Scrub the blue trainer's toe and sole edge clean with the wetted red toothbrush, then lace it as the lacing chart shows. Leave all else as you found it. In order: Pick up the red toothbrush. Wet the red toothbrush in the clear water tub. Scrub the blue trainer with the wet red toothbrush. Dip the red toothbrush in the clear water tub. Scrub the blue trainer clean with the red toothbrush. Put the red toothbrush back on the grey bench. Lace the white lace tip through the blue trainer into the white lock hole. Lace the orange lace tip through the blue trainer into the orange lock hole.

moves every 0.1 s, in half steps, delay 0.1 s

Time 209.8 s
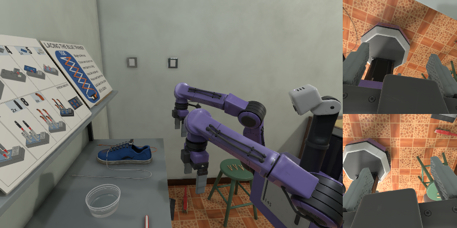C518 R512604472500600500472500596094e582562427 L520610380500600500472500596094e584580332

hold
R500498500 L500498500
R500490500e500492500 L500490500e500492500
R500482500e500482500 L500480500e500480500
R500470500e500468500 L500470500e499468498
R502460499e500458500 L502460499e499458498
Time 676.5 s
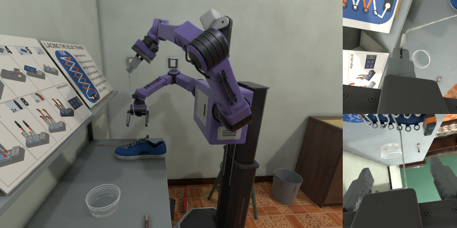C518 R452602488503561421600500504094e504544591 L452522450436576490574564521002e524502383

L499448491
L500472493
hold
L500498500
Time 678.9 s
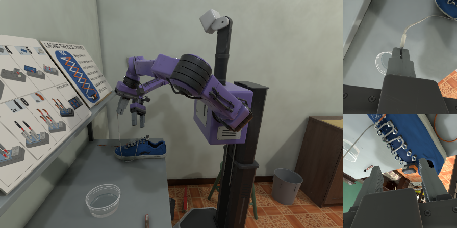C518 R452608498509581442546548575060e503545590 L442571439461592498578534552002e512520372

R503516518509440550500 L517598407529426499500e535540436
R503516515506438550500 L524594416528424497500e535534446
R504518512503438549500 L538590436523424494500e526526461
R504518509502436550500 L550584457522424489500
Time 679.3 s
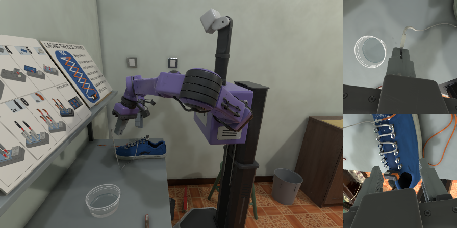C518 R453611501504586449501551586060e504547592 L444588424463593498549521584002e518527361

R506520505501436549500 L565576481518424484500
R508520504498436548500 L573570499516422481500
R510520500495436545500 L583568512515422477500
R510520500494434546500 L584568518515422477500e488492514
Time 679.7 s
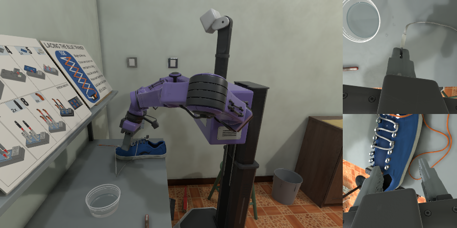C518 R454614502498586449455545578060e507550594 L454602419472596495508508599002e520528358

R512522499493434545500 L588568520515424477500e488498511
R513522498494432546500 L587568521515424477500e487502509
R515520497494434546500 L579568527515424477500e481502514
R513520498494434546500 L568572540516422478500e469506525
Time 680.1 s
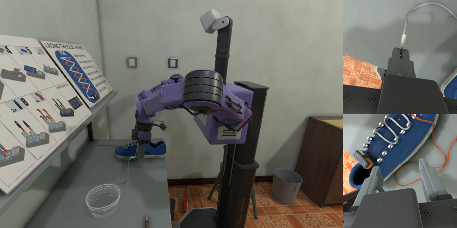C518 R456617502496583445419530551060e509554596 L469614422488599494464501593002e518527361

R513522498493434545500 L544578562514422482500e447510546
R513520498493436542500 L521586584513420488500e427516570
R509514499495454531500 L494592605511420492500e410526594
L479594618511420495500e409536610
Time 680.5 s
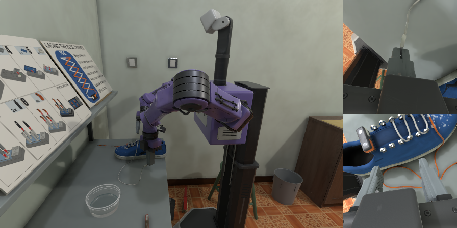C518 R458621501497580440401507514060e512557597 L477627431500600500426500567002e510528368

L475586619510428497500e421534616
L479572611509438499500e439518625
L487550595506452501500e461496621
L495532575504466502500e478486607
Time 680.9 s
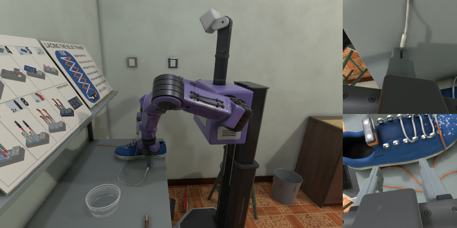C518 R458622501498579438400500504060e512558598 L474642450503600505404501530002e495533388

L499516547502480503500
L499506523
hold
hold
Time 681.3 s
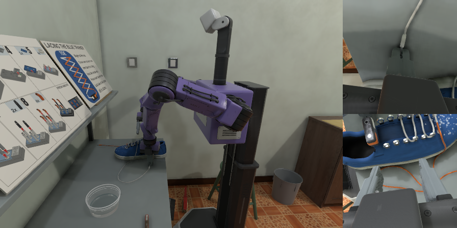C518 R459622501498579438400500504060e512557598 L474647460501600506401500514002e492531402

hold
hold
L500500500500500500512
L500500500e501494509
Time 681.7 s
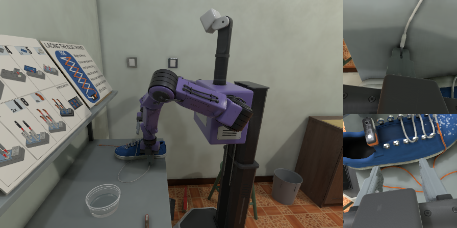C518 R459622501498579438400500504060e512557598 L474647460501600507401500514002e492531402

Le503492510
hold
L500488497502500499526
R500500500 L499466491504500499500e517470486
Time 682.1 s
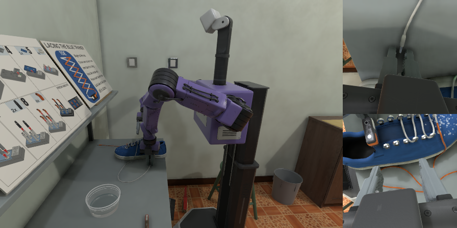C518 R459622501498579438400500504060e512558598 L473647460501600507401500514014e493530403

L497454482518500497500e523466454
L496458474538500495500e529488400
L496470466557500491500
L495480462568500488500
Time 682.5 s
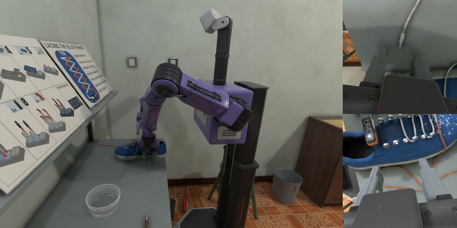C518 R459622501498579438400500504060e512557598 L473640458502599516401500514040e496526396

L494482457572500488500
L493482456573500489500
L495480455573500489500
L493478453573500489500
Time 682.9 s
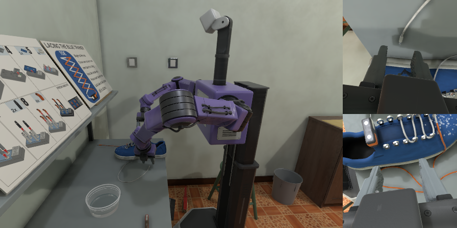C518 R458622501498579438400500504060e512558598 L472637452509584554401501514040e506543364

L494480460561500493500
L495488472539498496500
hold
hold
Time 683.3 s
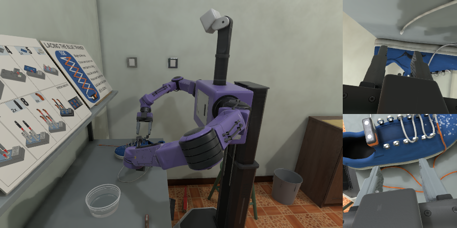C518 R459622501498579439400500504060e512558598 L471634445511559580401500514040e519561351

hold
hold
L504518519509500499474
L506534540518500497500e486550515
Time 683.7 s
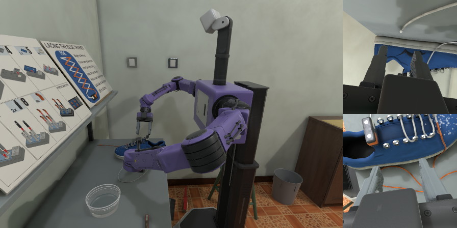C518 R459622501498579438400500504060e512558598 L471633445511558581401500514040e520562350

L509546550522500496500
L507542544520500498500
L505534531513498498500
L504524519507498500500
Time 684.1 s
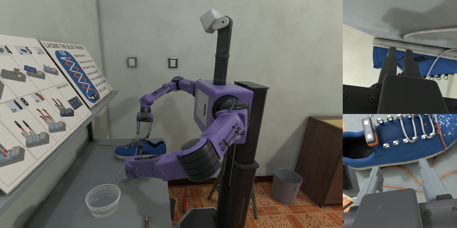C518 R458622501498579438400500504060e512558598 L472640451513549587401500514014e517570353

L503518510
L500516507
hold
hold
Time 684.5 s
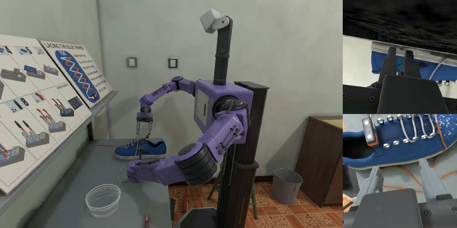C518 R459622501498579438400500504060e512558598 L473643454512546588401500514014e516574355

L500502500500500500486
hold
hold
hold
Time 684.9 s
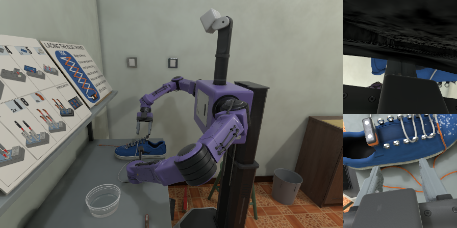C518 R459622501498579438400500504060e512558598 L473644454512545588401500514005e516574355

hold
L500502503491500501500
L500504503482500503500
L500504503482500503500
